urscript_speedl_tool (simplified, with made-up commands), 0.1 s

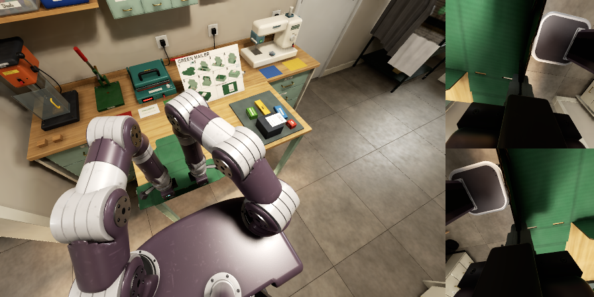R -102 814 323, 1 100 0, -40 0 92, 8. L -240 813 263, 0 100 -1, 42 -1 -91, 8. Base. Camera 866, 0 84 54, 100 0 0

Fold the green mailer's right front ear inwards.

right: speedl(in_tool([0.001, 0.006, -0.001, 0.00, 0.00, 0.00]), a=5)
right: rq_move(255)
left: speedl(in_tool([0.000, 0.000, 0.000, 0.00, 0.00, 0.00]), a=5)
left: rq_move(242)
set_base([0.000, 0.000, 0.00])
